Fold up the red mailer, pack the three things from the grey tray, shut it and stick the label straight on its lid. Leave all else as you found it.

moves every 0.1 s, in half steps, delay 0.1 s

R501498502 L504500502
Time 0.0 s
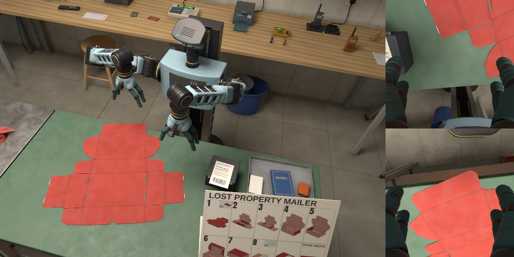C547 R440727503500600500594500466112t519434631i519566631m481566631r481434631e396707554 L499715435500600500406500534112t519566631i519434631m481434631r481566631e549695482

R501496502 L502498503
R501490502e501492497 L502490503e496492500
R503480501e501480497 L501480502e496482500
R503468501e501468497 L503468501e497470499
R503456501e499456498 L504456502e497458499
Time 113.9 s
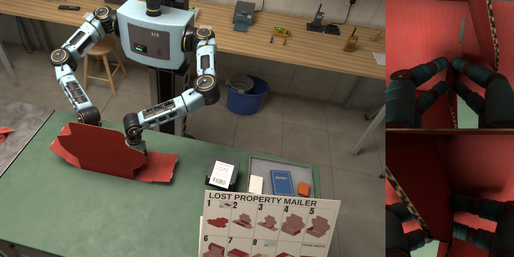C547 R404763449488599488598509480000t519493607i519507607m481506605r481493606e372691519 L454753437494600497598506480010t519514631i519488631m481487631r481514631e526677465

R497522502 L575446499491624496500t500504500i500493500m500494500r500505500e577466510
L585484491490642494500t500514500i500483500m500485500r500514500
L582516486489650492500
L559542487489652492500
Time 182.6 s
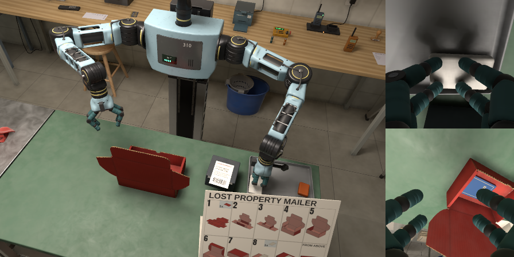C547 R429715450512596476596495528060t519462620i519538620m481537620r481462620e377668524 L583757419500600499480499402023t518520631i519481630m481481630r481518630e614674483

Lr500506501
Lm500495501r500505501
hold
Lt501505501
Lt501503501i500499500
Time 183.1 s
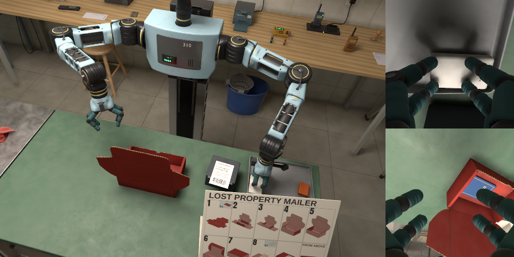C547 R429715450512596476596495528060t519462620i519538620m481537620r481462620e377668524 L583757419500600499480499402033t519527632i519477631m481476631r481525632e614673483

L503500501r500501500
L501492497504500498500t500501500
L492486475512502497500r500499500
L479482452518504497500t500499500m500501500r500498500
L476486445516504497500t500496499m500502500
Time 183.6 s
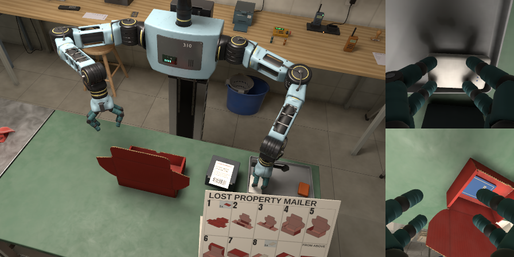C547 R429715450512596476596495528060t519462620i519538620m481537620r481462620e377668524 L583756417501600503479503402035t519528632i519477631m481474632r481525632e613673482

L478496453t500496499
L488508472t500497499
L495514489499500498500
L499512498
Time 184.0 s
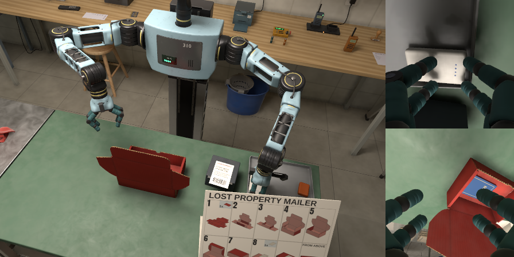C547 R429715450512596476596495528060t519462620i519538620m481537620r481462620e377668524 L579756410502600509478509403031t519524631i519476631m481476631r481524632e605675473

L502508504
L502504510
L503502518
L506502524
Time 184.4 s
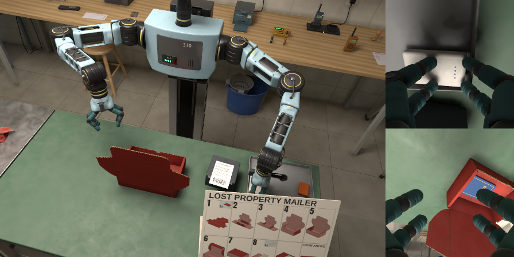C547 R429715450512596476596495528060t519462620i519538620m481537620r481462620e377668524 L580757410503600508478508403030t519523631i519476631m481476631r481524631e604675472

L508500529
L509500531t499500501r500499500
L508500529
L505502522r500499500
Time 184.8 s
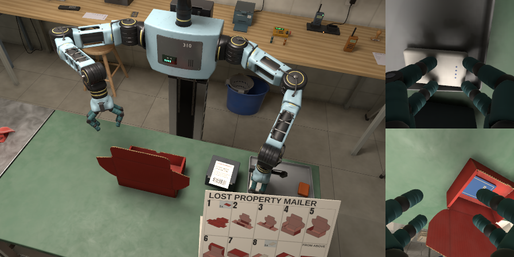C547 R429715450512596476596495528060t519462620i519538620m481537620r481462620e377668524 L581757414503600508478508403031t518524631i519476631m481476631r481524631e607675475

Lr500499499
L501502506r500499499
hold
Lt501499499
hold
Lr500501501
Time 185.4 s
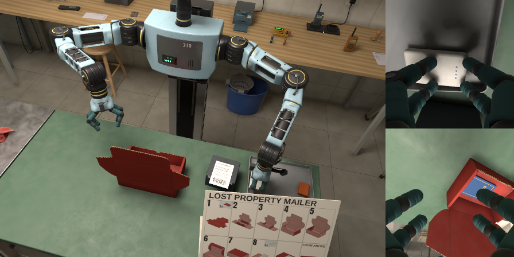C547 R429715450512596476596495528060t519462620i519538620m481537620r481462620e377668524 L581757416503600508478508403031t518523631i519476631m481476631r481522630e609675477

Lt500499500
hold
L501494502
L502486504t500503500i500497500m500497500r500505501
L503480507493504503500t500516500i500485500m500486500r500519500
L507480512485510505500t500505500i500497500m500497500r500504500
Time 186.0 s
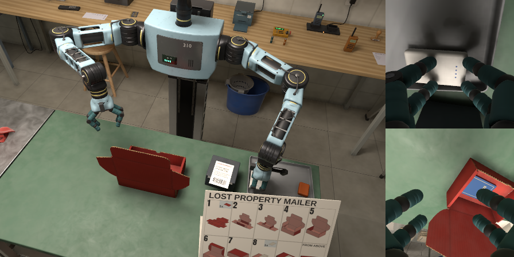C547 R429715450512596476596495528060t519462620i519538620m481537620r481462620e377668524 L581756416502600508478508403034t519525631i519475631m481475632r481525632e609675477

L511486519483510505500t500511500i500489500m500489500r500511500
L512492528t500503500i500496500m500496500r500503500
L507500527t500515500i500484500m500484500r500515500
L506506524t500523500i500475500m500475500r500524500
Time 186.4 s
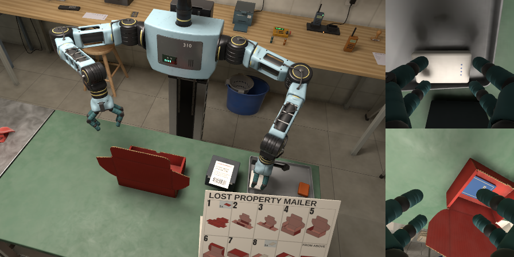C547 R429715450512596476596495528060t519462620i519538620m481537620r481462620e377668524 L583754419500600500473500404056t519537631i519465632m481465632r481536632e614673483

L502514514t500523499i500475499m500475499r500524499
L501520508t500514499
L500526504
L501530502t500497500i500503499m500502499r500498499
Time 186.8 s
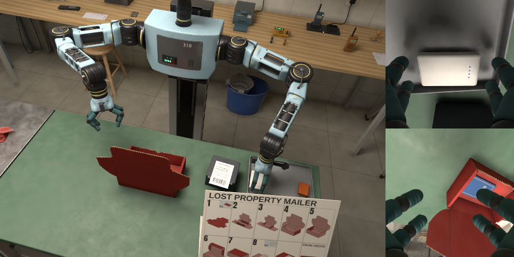C547 R429715450512596476596495528060t519462620i519538620m481537620r481462620e377668524 L583756421500600500473500404105t519561631i519440631m481440631r481560631e615674485

L501524502t500494500i500505500m500505500r500495500
Li500506500m500505500r500495500
L499506503t500495500i500505500m500505500r500495500
Lt500495501i500509501m500508501r500492501
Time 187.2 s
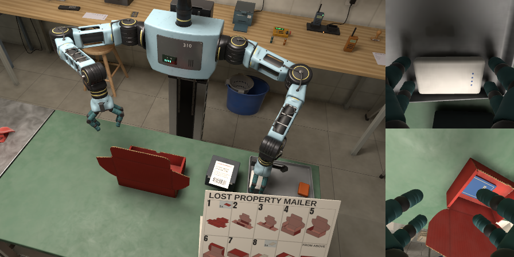C547 R429715450512596476596495528060t519462620i519538620m481537620r481462620e377668524 L583760421500600500473500404095t519555631i519444631m481444631r481556631e614675484

Lt500498500i500503500m500502500r500498500
Lt500493500i500511501m500510501r500490501
Lt500484500i500525500m500524500r500475500
Lt500473499i500541496m500541496r500459496
Lt500471498i500546493m500545493r500455493
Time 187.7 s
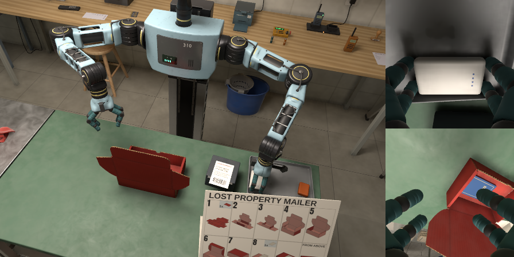C547 R429715450512596476596495528060t519462620i519538620m481537620r481462620e377668524 L583760421500600500473500404084t519550631i519449631m481450632r481550632e614675484

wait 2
L494454502
L488410503
L474374505e512470512
L459366507
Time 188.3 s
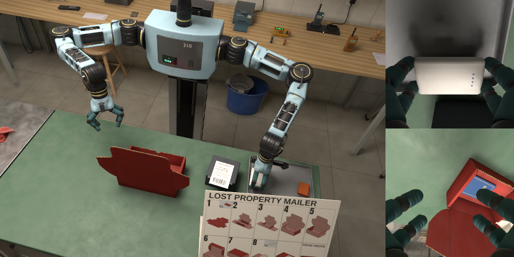C547 R429715450512596476596495528060t519462620i519538620m481537620r481462620e377668524 L582753421500600500473500404083t519549631i519450631m481450632r481550632e615674486

L444368507
L429378507
L409402507502498499500
L388430509e463480449
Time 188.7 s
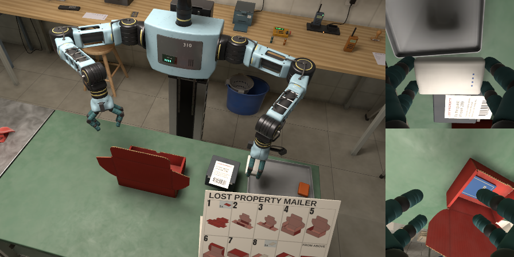C547 R429715450512596476596495528060t519462620i519538620m481537620r481462620e377668524 L573732421500600499473499404083t519549631i519450631m481450632r481550632e615669486

L371458510e451482436
L363480511e439484429
L360492513500498500500e432486429
L360496513e423490429
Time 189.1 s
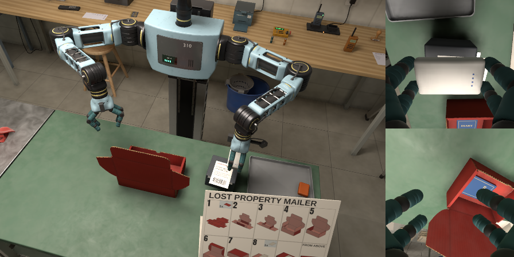C547 R429715450512596476596495528060t519462620i519538620m481537620r481462620e377668524 L553725422501600500474500403083t519549631i519450631m481450632r481550632e609666477

L360498513e416488432
L359498511501498502500
L359500511
L357498512499498503500
